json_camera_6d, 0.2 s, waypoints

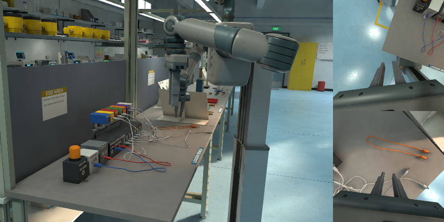R 84 33 2135, -11 91 39, 93 -5 37, 27. L 24 -31 1053, -4 98 20, -22 -21 95, 27. Base. Camera 1405, 4 -98 -21
{"right": {"position": [0.084, 0.033, 2.135], "rotation": [-0.355, -0.406, 0.842, 0.929, -0.047, 0.368], "gripper": 0.027}, "left": {"position": [0.024, -0.031, 1.053], "rotation": [-0.974, 0.012, -0.225, -0.223, -0.207, 0.953], "gripper": 0.027}, "base": [0.000, 0.000, 0.000]}

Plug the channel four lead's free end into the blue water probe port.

{"right": {"position": [0.141, 0.041, 2.179], "rotation": [-0.161, -0.451, 0.878, 0.984, -0.001, 0.180], "gripper": 0.027}, "left": {"position": [0.024, -0.031, 1.053], "rotation": [-0.974, 0.013, -0.225, -0.223, -0.207, 0.953], "gripper": 0.027}, "base": [0.000, 0.000, 0.000]}
